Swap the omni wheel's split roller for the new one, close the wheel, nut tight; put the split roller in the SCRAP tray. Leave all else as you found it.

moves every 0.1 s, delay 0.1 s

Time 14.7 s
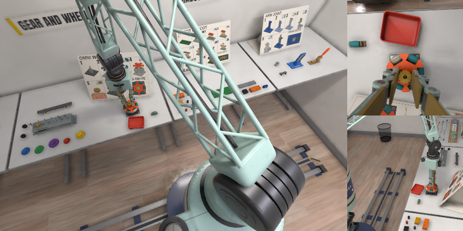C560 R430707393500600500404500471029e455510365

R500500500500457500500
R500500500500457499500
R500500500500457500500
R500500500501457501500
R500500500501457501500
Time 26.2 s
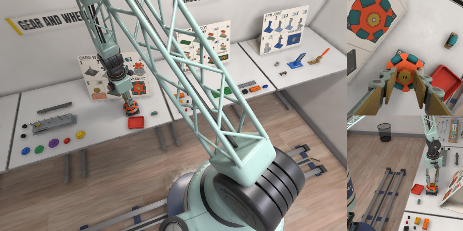C560 R430706393500600500555500417040e455510365

R500500500500542500500
R500500500500542500500
R500500500500542500500
R500500500500543500500
R500500500499543500500
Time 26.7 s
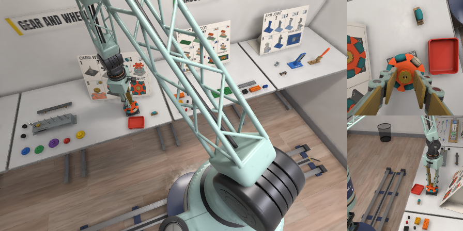C560 R430706393500600500482500402040e455510365

R500500500499543500500
R500500500500543500500
R500500500500542500500
R500500500500542500500
R500500501500542500500
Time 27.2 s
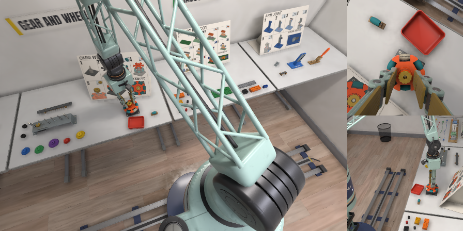C560 R430706393500600500418500442040e455510365

R500500500500543500500
R500500500500543500500
R500500500500542500500
R500500500500542500500
R500500499500543500500
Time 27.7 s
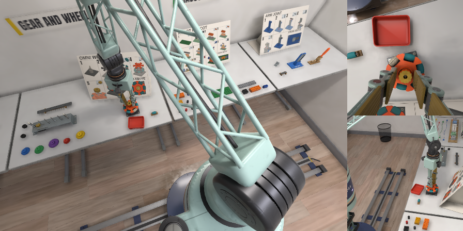C560 R430706393500600500401500515040e455510365

R499500500500543500500
R499500500500542500500
R500500500500542500500
R500500500500543500500
R500500500500543500500
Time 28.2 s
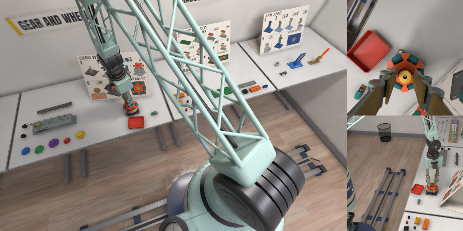C560 R430706393500600500446500584040e455510365

R500500500500542500500
R500500500500537500482
R500500500500523500500
R500500500500504500500
R500500500500481500500
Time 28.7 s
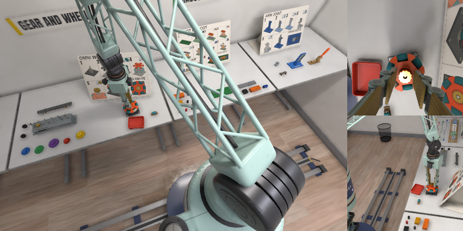C560 R430706393500600500501500600030e455510365

R500500500500465500500
R500500500500457500500
R500500500500456500500
R500500500500457500504
R500500500500457500500
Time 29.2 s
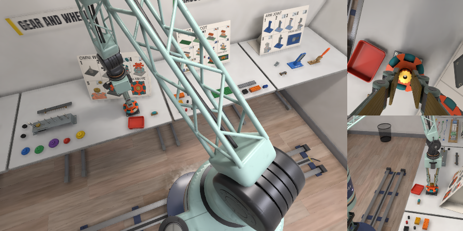C560 R430706393500600500448500585028e455510365

R500500500500457500500
R500500500500457500500
R500500500500457500500
R500500500500457500500
R500500500500457500500
